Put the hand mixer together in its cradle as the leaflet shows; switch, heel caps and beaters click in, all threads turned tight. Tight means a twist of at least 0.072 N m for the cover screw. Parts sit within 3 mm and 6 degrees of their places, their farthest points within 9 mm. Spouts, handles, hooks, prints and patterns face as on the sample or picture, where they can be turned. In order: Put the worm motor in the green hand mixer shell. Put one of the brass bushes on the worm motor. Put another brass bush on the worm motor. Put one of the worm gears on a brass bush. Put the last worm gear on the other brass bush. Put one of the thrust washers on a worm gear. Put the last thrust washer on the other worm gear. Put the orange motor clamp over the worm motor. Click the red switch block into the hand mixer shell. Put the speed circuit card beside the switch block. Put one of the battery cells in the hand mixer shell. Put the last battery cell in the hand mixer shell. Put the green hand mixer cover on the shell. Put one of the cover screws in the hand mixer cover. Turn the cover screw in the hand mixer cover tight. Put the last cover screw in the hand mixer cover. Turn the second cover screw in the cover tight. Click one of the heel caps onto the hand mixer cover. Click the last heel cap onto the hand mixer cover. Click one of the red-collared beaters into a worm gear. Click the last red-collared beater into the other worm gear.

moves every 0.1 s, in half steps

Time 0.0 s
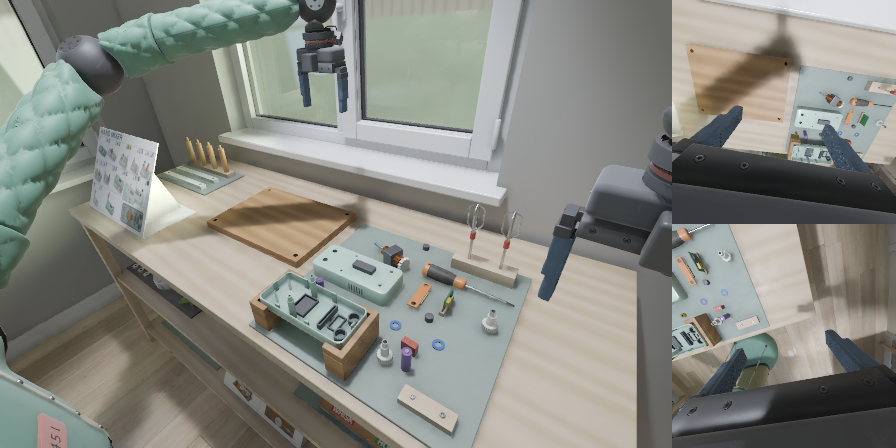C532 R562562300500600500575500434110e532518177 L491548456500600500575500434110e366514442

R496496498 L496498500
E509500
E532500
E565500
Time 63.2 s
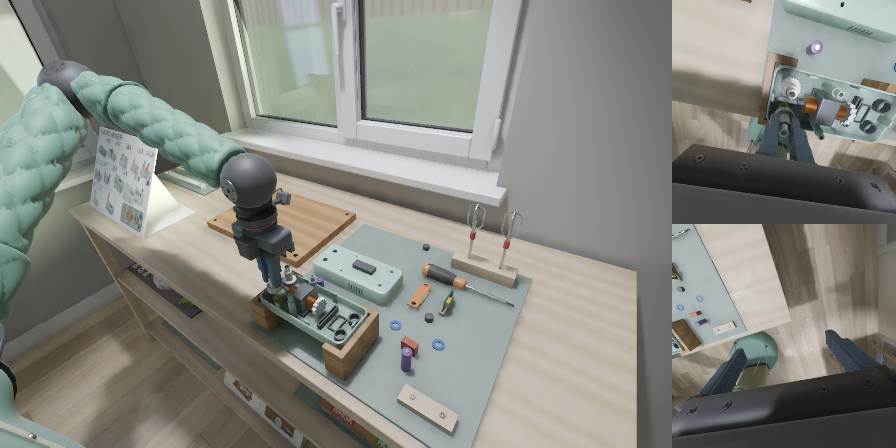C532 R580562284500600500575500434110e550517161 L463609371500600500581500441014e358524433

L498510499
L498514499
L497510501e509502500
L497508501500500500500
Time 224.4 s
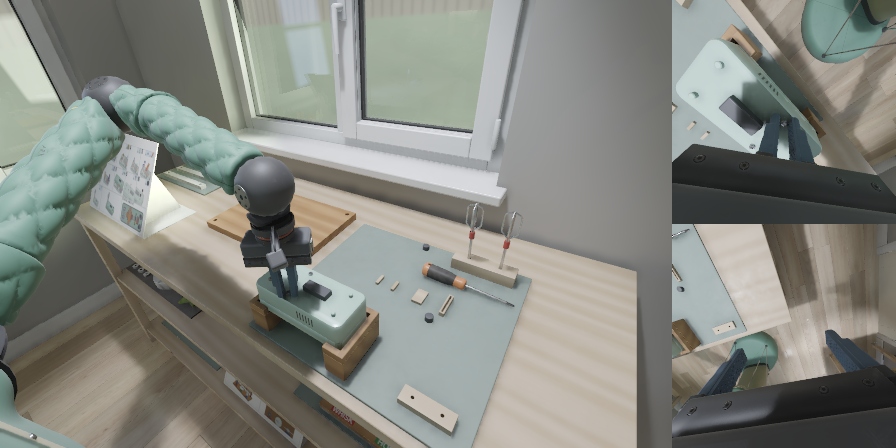C532 R580562284500600500575500434110e550517161 L472607360501600500400501490014e374532436

L496496498499384502500e504460484
L496498500499380502500
L497498501500380500500e504458479
L497498501500380500500
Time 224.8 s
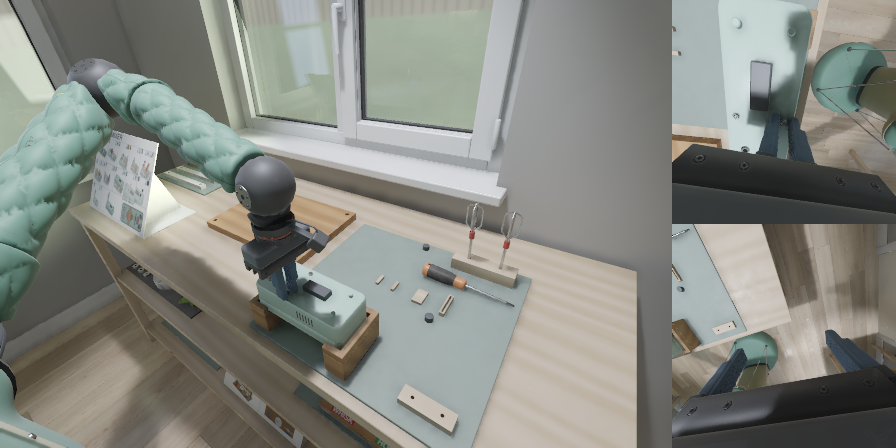C532 R580562284500600500575500434110e550517161 L472607360500600500433500426014e373523432

L498496499500380500500e503456477
L496496498500380500500e506454474
L498496499500382500500e506452471
L498498499500384500500
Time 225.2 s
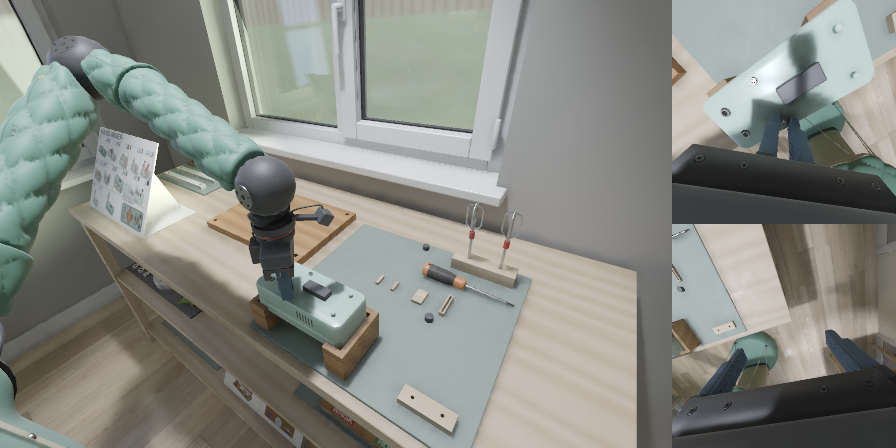C532 R580562284500600500575500434110e550517161 L472607360500600500513500401014e373513427

L497498501500380500500e506452470
L496496500500380500500
L496496500500380500500e507446461
L498498499500380500500e511444456
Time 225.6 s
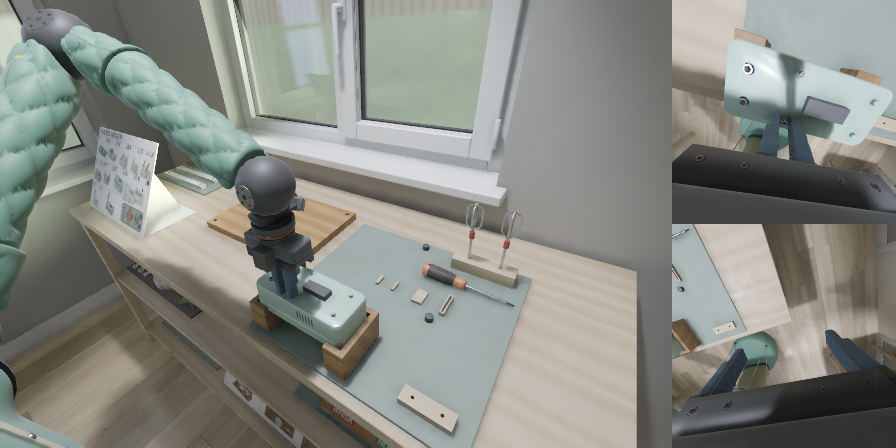C532 R580562284500600500575500434110e550517161 L472607360499600500589500455014e373502419

L498498499500382500500e513442453
L498496499500382500500
L497498501500390500500e516444447
L497498501500410500500
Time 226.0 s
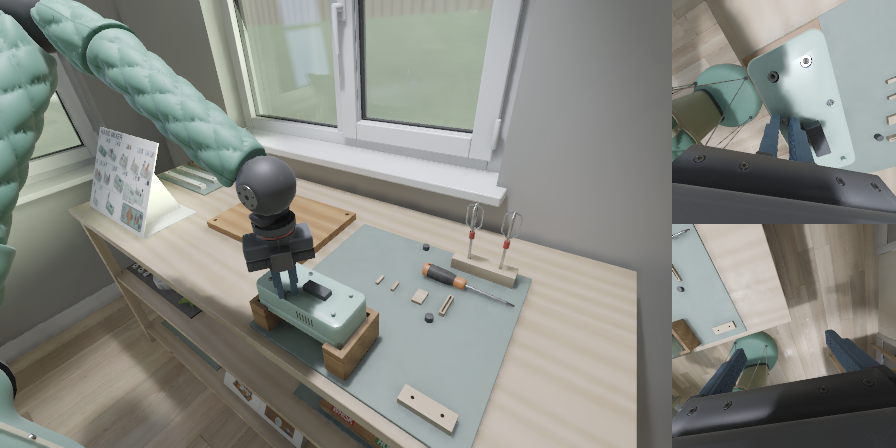C532 R580562284500600500575500434110e550517161 L472607360499600499593501536014e374489408

L498496499500436500500
L498496499500468500500
L497498501
hold
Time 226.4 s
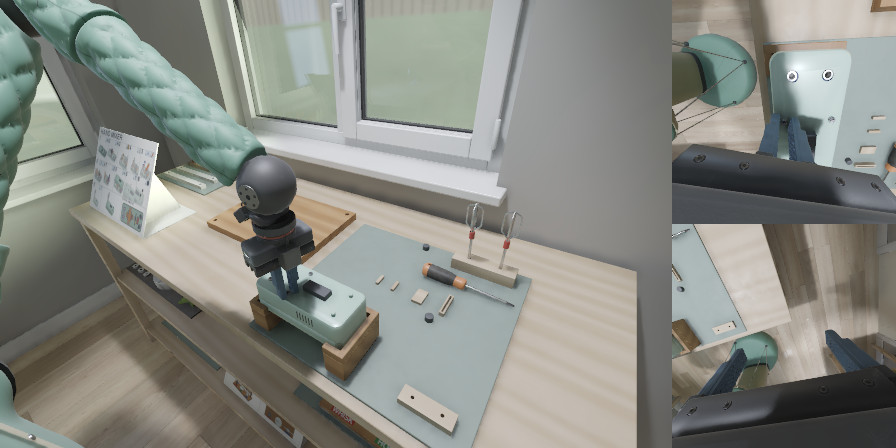C532 R580562284500600500575500434110e550517161 L473607360500600499579501562014e375484404

hold
hold
L496498498500526500486
L496498498500556500500e504536536
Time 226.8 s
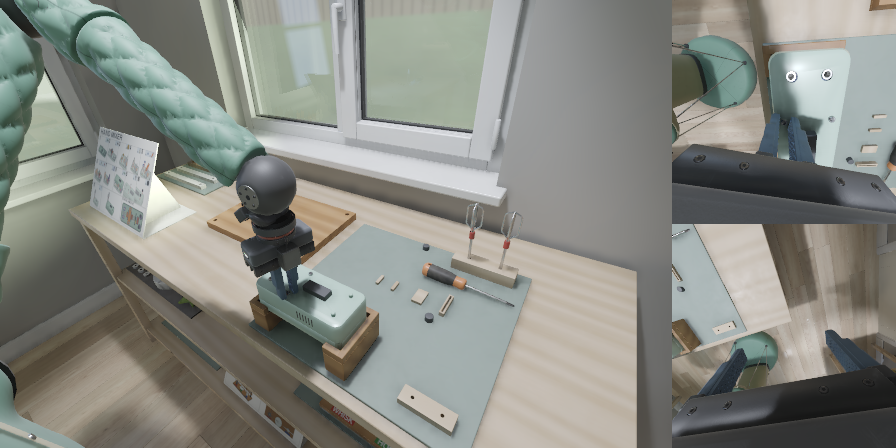C532 R580562283500600500575500434110e550517161 L472607360499600499583501556014e374485405

L497498501498586499500
L497498501498604499500e505562556
L496498500500616500500
L496498500500618500500e509562549
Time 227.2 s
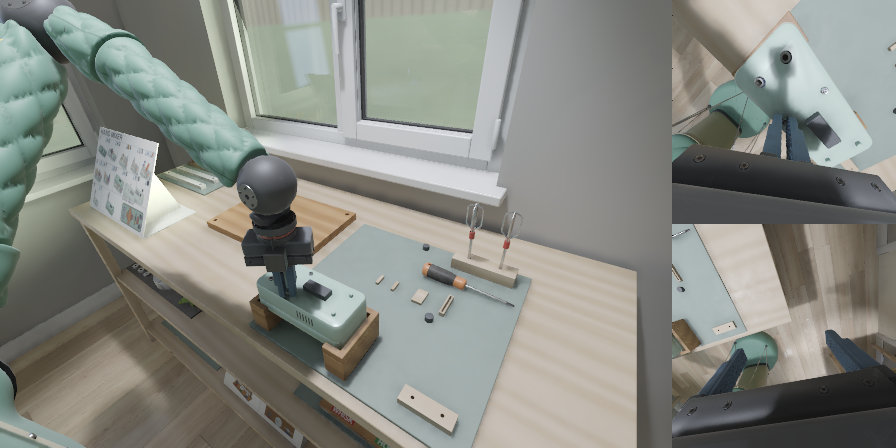C532 R580562284500600500575500434110e550517161 L473607360499600499600501499008e373497416

L496498500500618500500
L496498500500620500500e508562542
L496498500500620500500e510558539
L498498499498620499500
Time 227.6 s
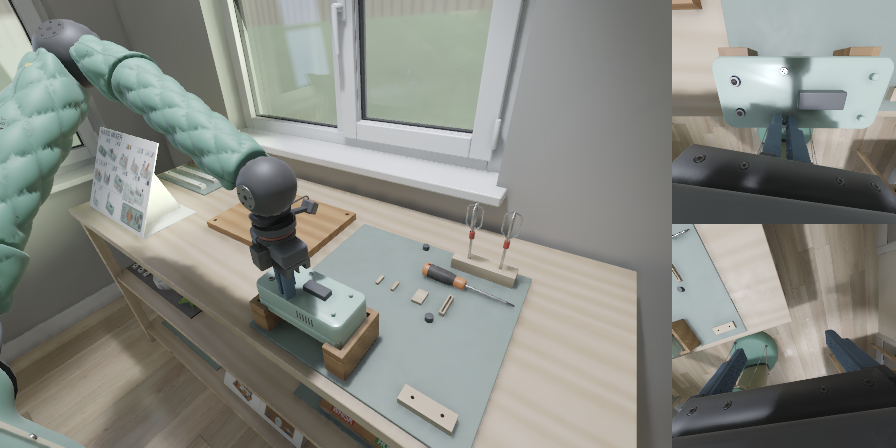C532 R580562284500600500575500434110e550517161 L472607360499600500556501417008e373509424

L498498499498620499500e507556535
L497498501498620499500
L498498499501618498500e509550527
L498498499501618498500e508548524
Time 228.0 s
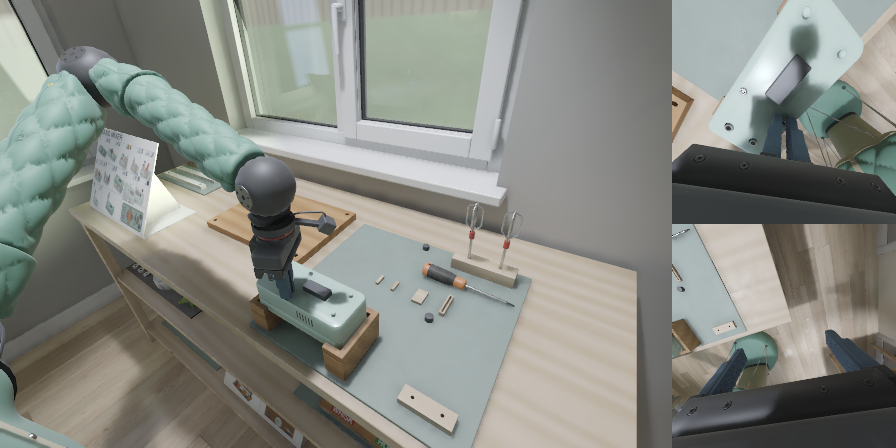C532 R580562284500600500575500434110e550517161 L472607360500600501473500404008e373520431

L498498499500618500500
L498498499500618500500e509548522
L498498499498616499500
L498498499498616499500e506544519
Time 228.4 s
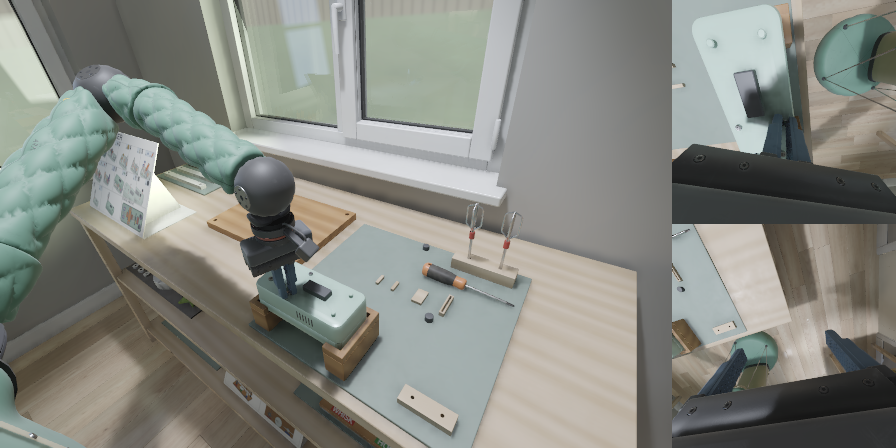C532 R580562284500600500575500434110e550517161 L472607360500600501410501457008e374529435

L496498498498612499500
L496498498501612498500e508540515
L496498498501614498500
L496498498498616499500e510540512
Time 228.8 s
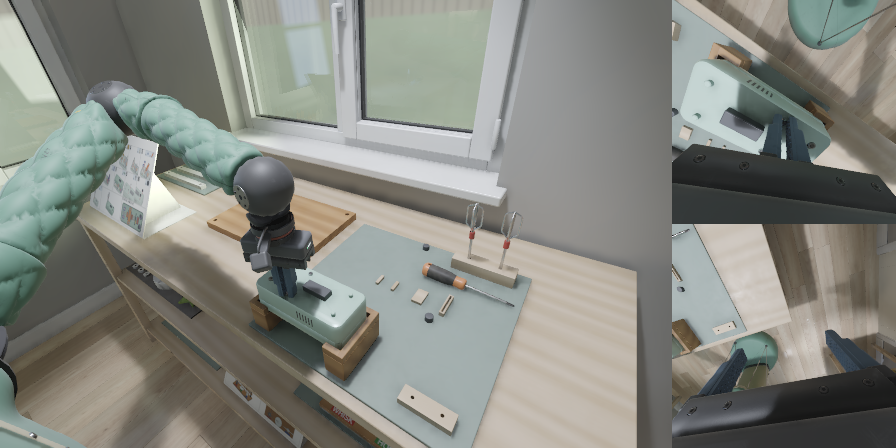C532 R580562284500600500575500434110e550517161 L472607360501600500407501537008e374537438

L496498498498612499500
L496498498500612500500e510538512
L496498498500612500500
L496498498500614500500e510538512
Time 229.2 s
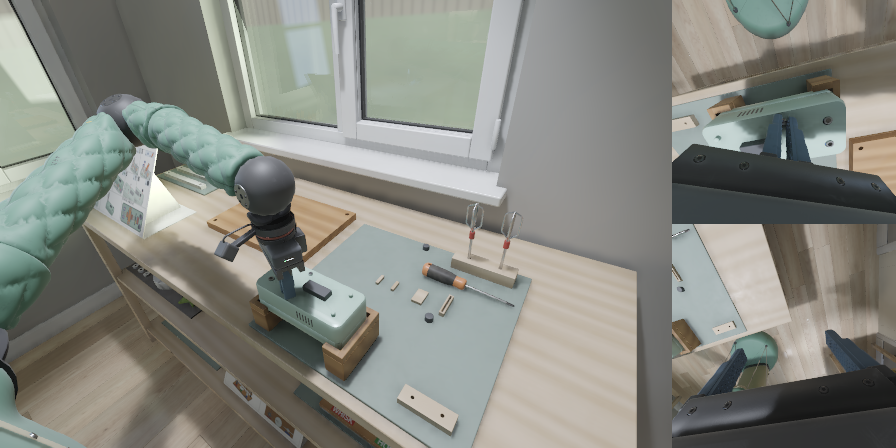C532 R580562284500600500575500434110e550517161 L473607360501600499454501589008e375544441

L496498498498604499500
L496498498498586499500e508528506
L496498500500556500500
L496498500500526500500
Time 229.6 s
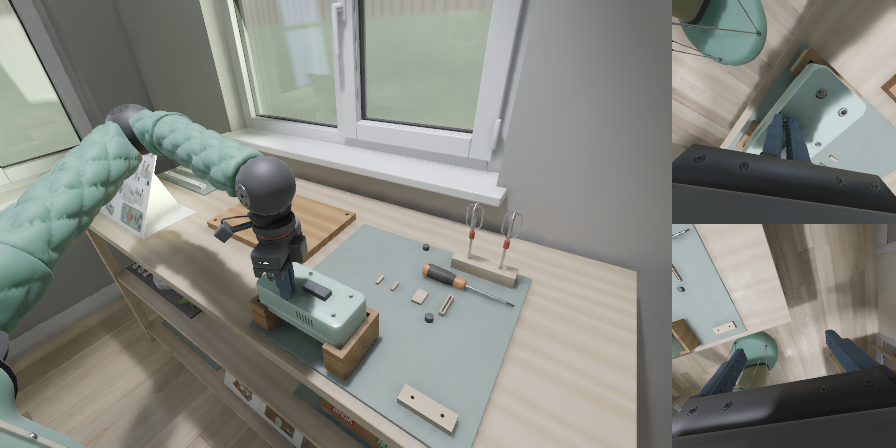C532 R580562284500600500575500434110e550517161 L473607360500600499524501597008e376549442

hold
hold
L496498498500472500510
L496498498500444500506
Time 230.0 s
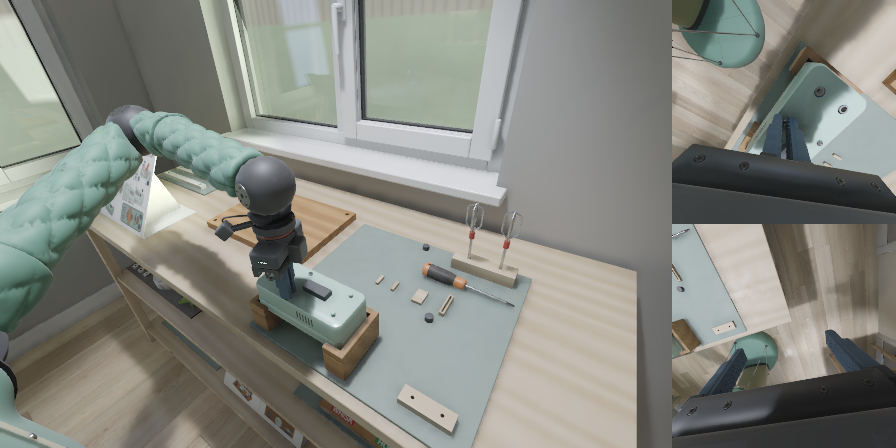C532 R580562284500600500575500434110e550517161 L473607360500600499521501598008e376549442

L496498498499416502500e501476494
L497496501499396502500
L497496501500388500500e498468490
L497498501500384500500
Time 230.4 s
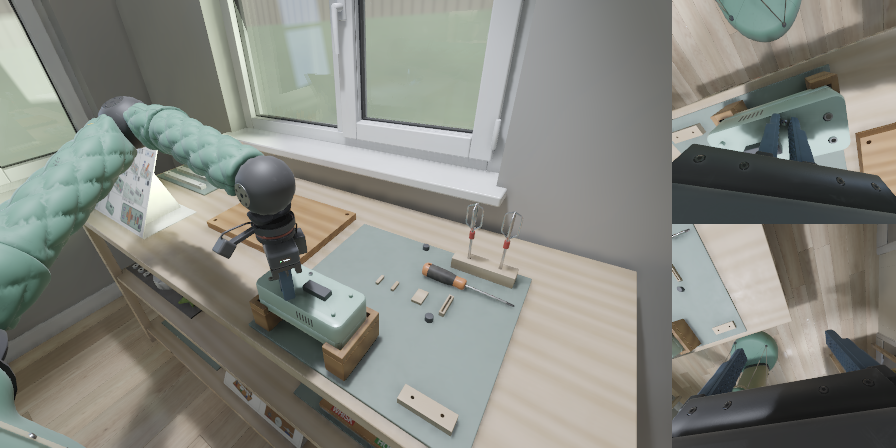C532 R580562284500600500575500434110e550517161 L472607360501600499454501589014e375543440

L497498501500384500500e499466488
L497498501502386501500
L496496498502388501500e504466488
L496496498500388500500e502466487
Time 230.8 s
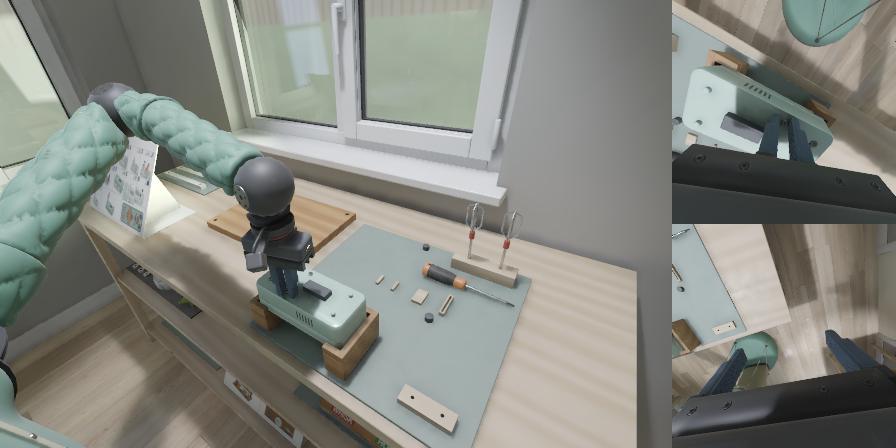C532 R580562284500600500575500434110e550517161 L472607360501600500403501525014e374536438

L497498501500388500500
L497498501499384502500e503464486
L498498499499384502500
L496496498500382500500e503460481
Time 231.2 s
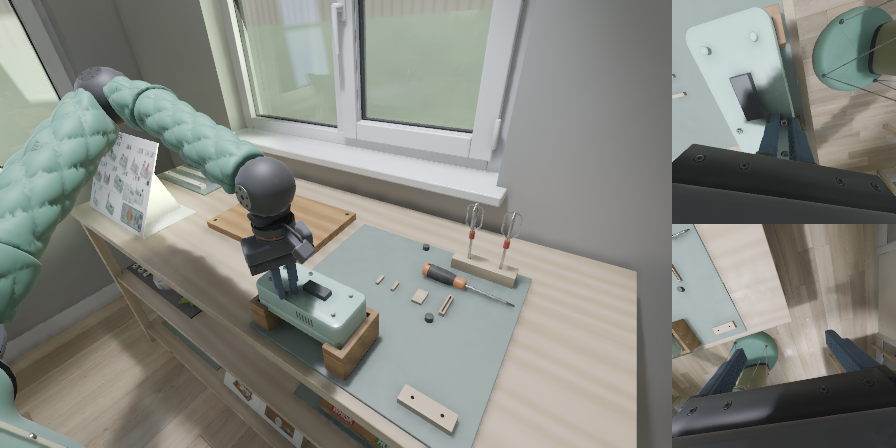C532 R580562284500600500575500434110e550517161 L472607360500600500416500446014e374527434

L496496498500380500500
L496496500500380500500e502458479
L497498501500380500500
L497498501500380500500e506454476
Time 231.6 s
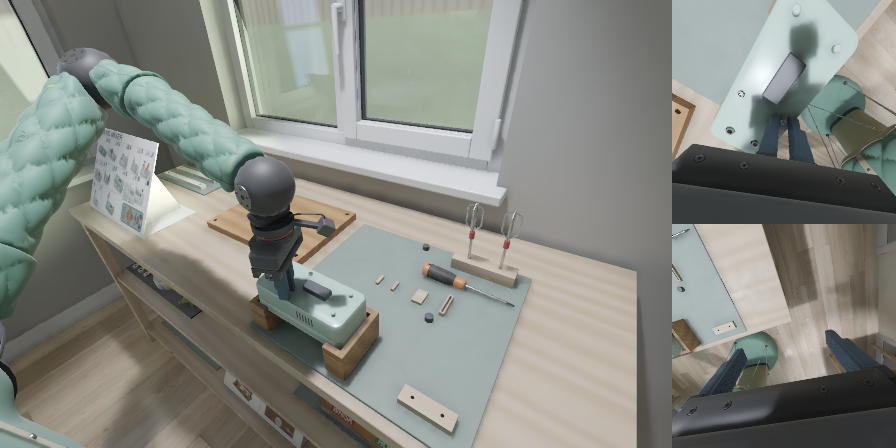C532 R580562284500600500575500434110e550517161 L472607360500600500487500401014e373518430

L498498499500380500500
L498496499500382500500e506452471
L498498499500382500500e506452467
L498496499500384500500e507450465
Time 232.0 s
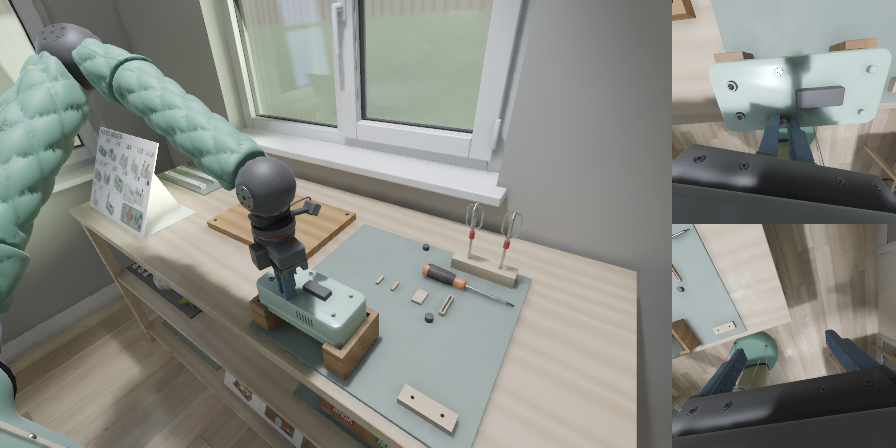C532 R580562284500600500575500434110e550517161 L472607360500600500558500419014e373507423

L497496501500380500500e508448462
L497496501500382500500
L498498499500384500500e512444454
L496498498500380500500
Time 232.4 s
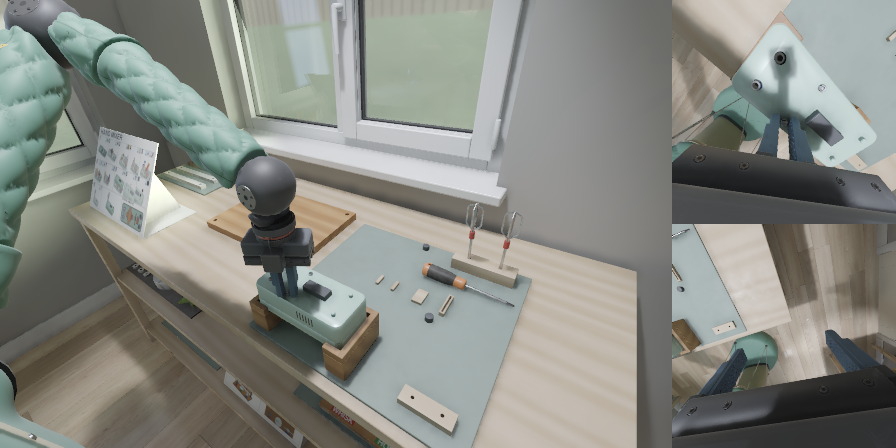C532 R580562284500600500575500434110e550517161 L472607360500600499600500501014e373496415

L496496498500392500500e516444447
L497496501500416500500
L497498501500446500500
hold
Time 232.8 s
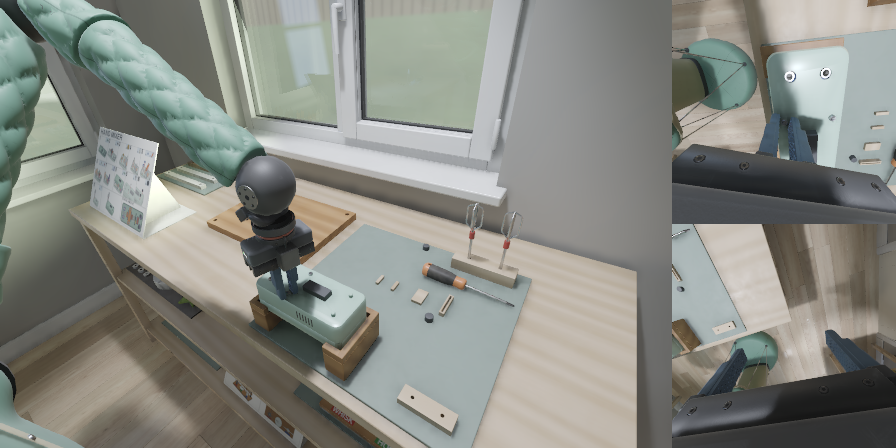C532 R580562283500600500575500434110e550517161 L472607360500600499580501560014e374486405

L497498501501496498500
hold
L498496499500500500486
L496498498500516500500
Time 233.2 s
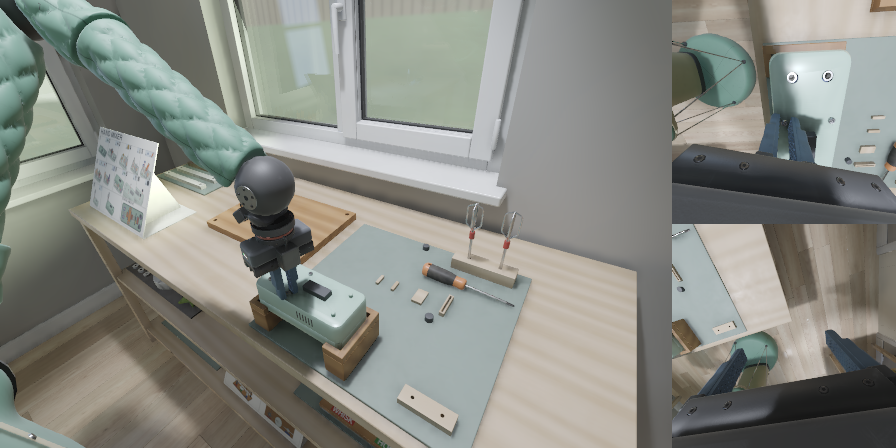C532 R580562284500600500575500434110e550517161 L472607360500600499579500561014e374485405

L496498498500542500500
L496500500497574501500e504546545
L496500500497600501500
L496500500500612500500e505566556
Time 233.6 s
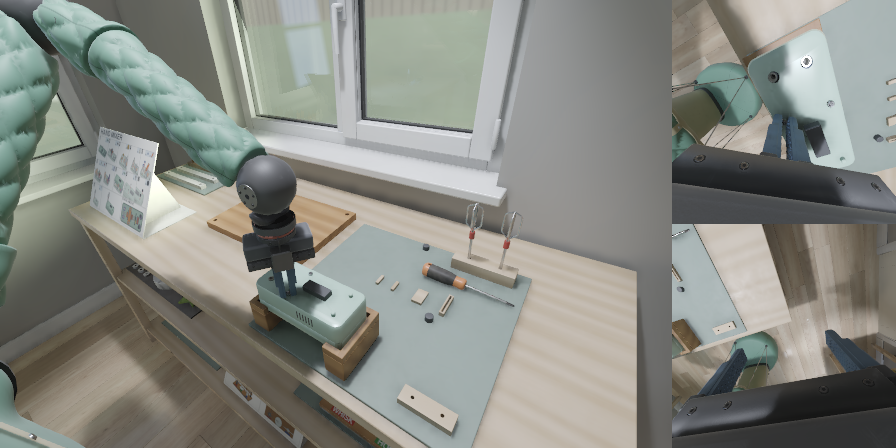C532 R580562284500600500575500434110e550517161 L472607360499600499596501528008e373493413

L496498500501620498500
L496498500500620500500e507564548
L496498500500620500500
L496498500500622500500e510560541
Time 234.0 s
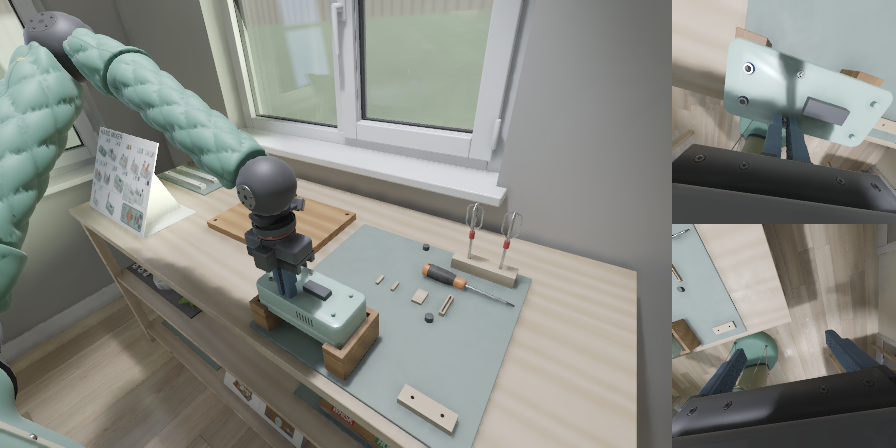C532 R580562284500600500575500434110e550517161 L472607360499600500578500438008e373506422

L497498501498622499500e510558537
L497498501498620499500
L497498501500620500500e511556530
L497498501500618500500
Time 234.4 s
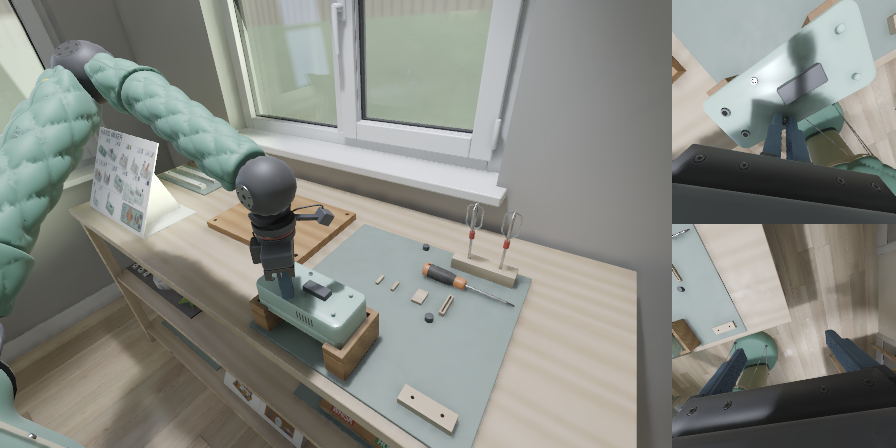C532 R580562284500600500575500434110e550517161 L472607360499600500514500401008e373517429

L497498501500620500500e510550525
L497498501501618498500e509546522
L497498501501620498500e510546521
L497498501500618500500
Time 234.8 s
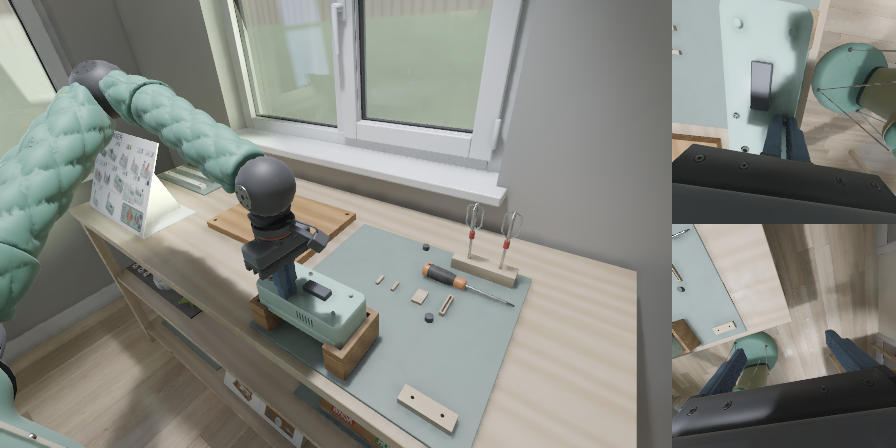C532 R580562284500600500575500434110e550517161 L472607360500600500426500433008e374526434

L498498499500616500500e511546519
L498498499498614499500e508540515
L496498498498616499500
L496498498501612498500e508542515
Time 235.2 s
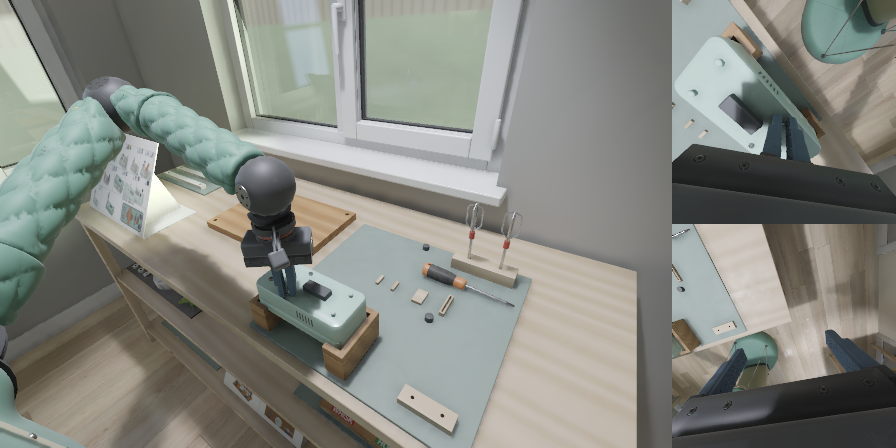C532 R580562284500600500575500434110e550517161 L472607360500600500400500509008e374535437

L498498499501614498500
L498498499498614499500e509540513
L498498499498616499500
L496498498499614497500e506536510
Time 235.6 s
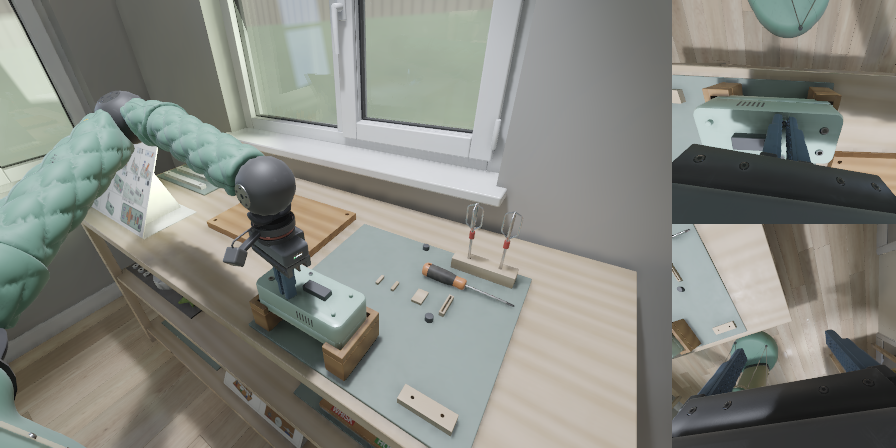C532 R580562284500600500575500434110e550517161 L472607360500600499431501573008e375542440

L496498500501614498500
L496498498500610500500e508536511
L496498498500594500500
L498498499498570499500
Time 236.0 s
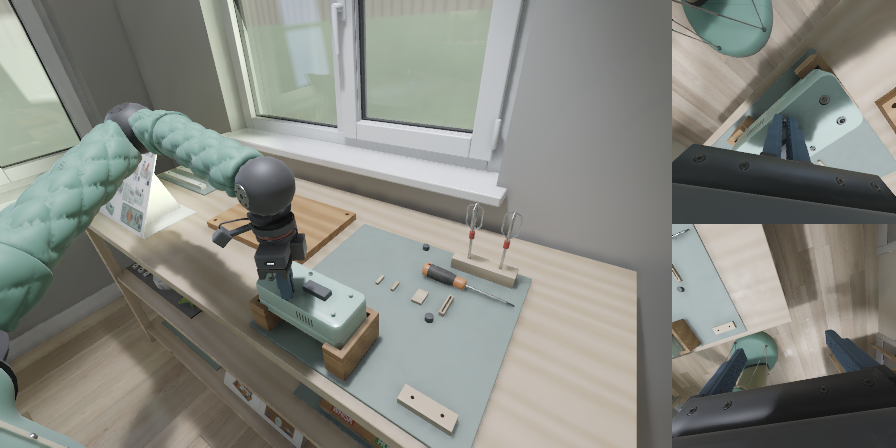C532 R580562284500600500575500434110e550517161 L472607360500600499512501599008e376549442

L496498498498536499500
L496498498500512500500e504500500
hold
hold
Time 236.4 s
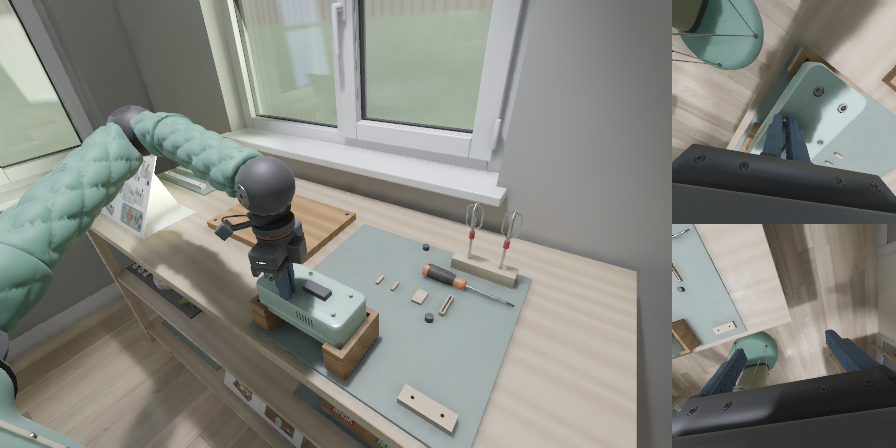C532 R580562284500600500575500434110e550517161 L472607360500600499528501596008e377550442

L496498498500472500510
L496496498497444501507
L498496499497414501500e497482496
L497498501500396500500
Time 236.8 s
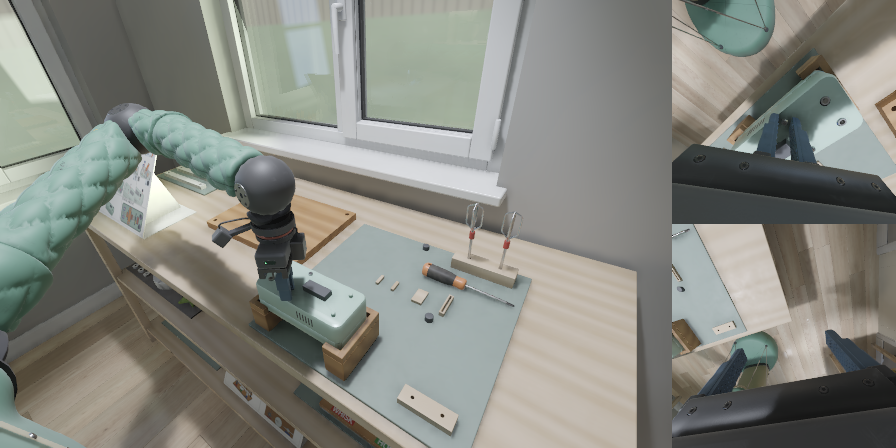C532 R580562284500600500575500434110e550517161 L472607360500600499493502600014e376547441

L497498501502388501500e500468491
L497498501500388500500
L498498499500386500500e501466489
L497498501500388500500
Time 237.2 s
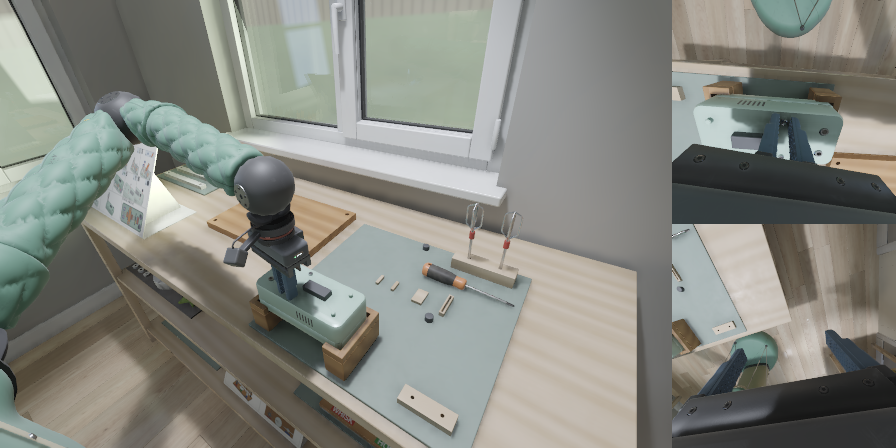C532 R580562284500600500575500434110e550517161 L472607360501600499423501563014e375540439

L498496499500388500500e502466487
L496498498499386502500
L496496498499386502500e503464486
L497498501500384500500
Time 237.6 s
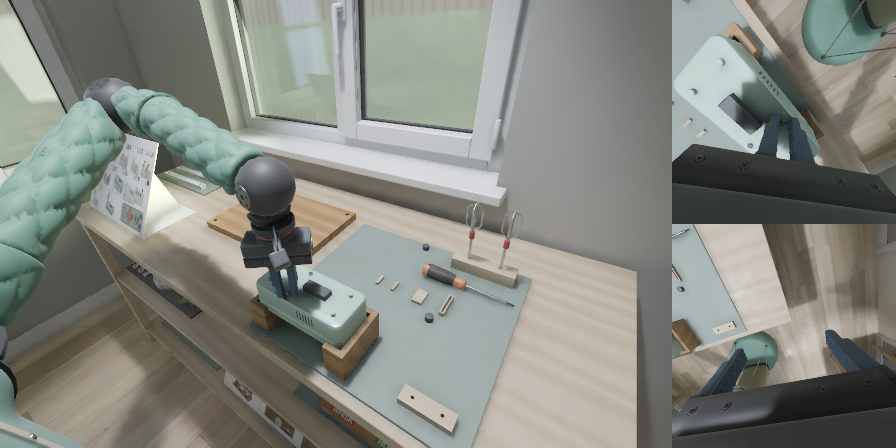C532 R580562284500600500575500434110e550517161 L472607360500600499401500487014e374533437

L497496501500380500500e502460483
L497498501500382500500
L497496501500380500500e504458479
L498498499499380502500
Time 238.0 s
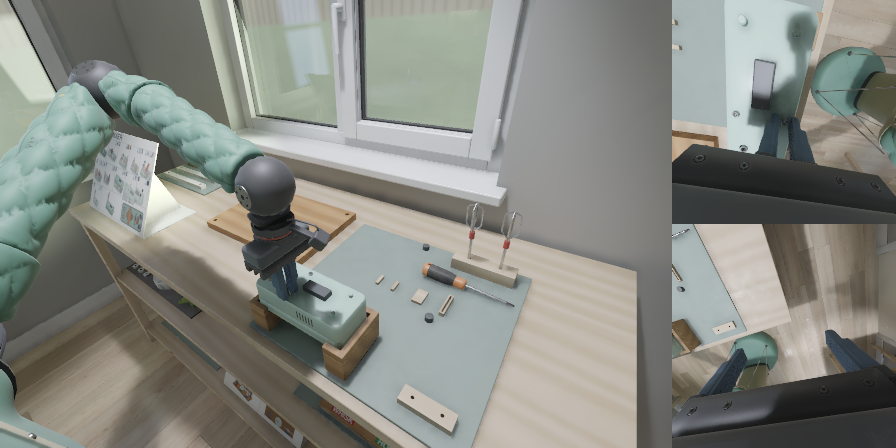C532 R580562284500600500575500434110e550517161 L472607360500600500446500416014e373524433

L498496499500380500500e505456478
L496498500500380500500e504454475
L496496498500382500500
L498498499500380500500e506454471
